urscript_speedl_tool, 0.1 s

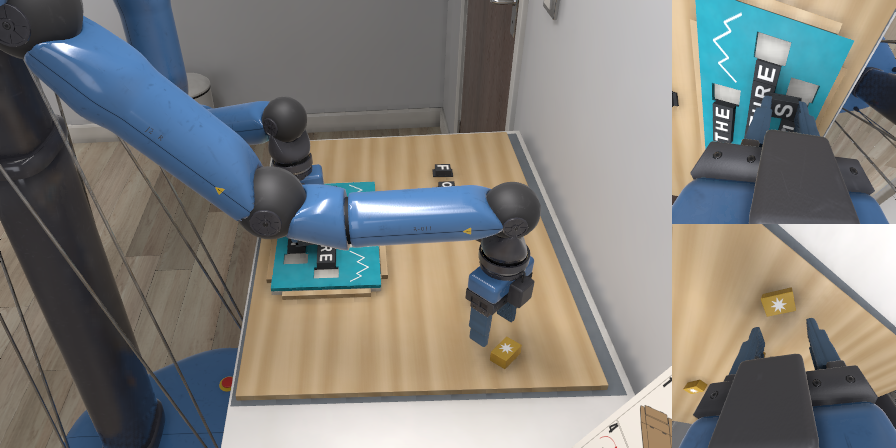R 199 740 712, -1 100 5, -73 2 -68, 59. L -99 735 958, 8 99 -10, -99 7 -7, 33. Base. Camera 1590, -3 60 80, 100 6 0

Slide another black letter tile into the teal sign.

speedl(in_tool([0.081, -0.005, 0.018, -0.09, 0.03, -0.20]), a=5) # right
rq_move(95) # right
speedl(in_tool([0.052, 0.057, 0.050, 0.03, 0.05, 0.18]), a=5) # left
rq_move(190) # left
set_base([0.000, 0.000, 0.00])
